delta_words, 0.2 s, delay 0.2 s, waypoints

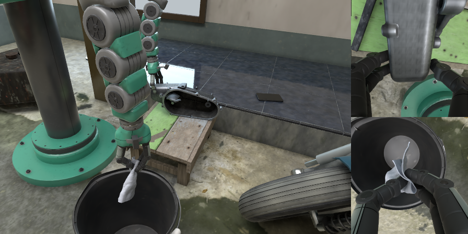R -98 497 491, 2 100 1, 95 -2 31, 0, tips 0 -11 144, 12 1 145, -12 -1 146. L -82 578 1147, 15 98 -11, -25 -7 -97, 54, tips 0 39 145, 12 -34 146, -12 -32 147. Camera 903, 2 55 83, 100 -3 0

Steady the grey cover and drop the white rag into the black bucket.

R left 24 down 61 near 57 tipnear 1 cw 2 tipleft 1 open 1t500510496i500492496m500490495 L right 0 tipleft 1 close 14t500478495i500517496m500517496
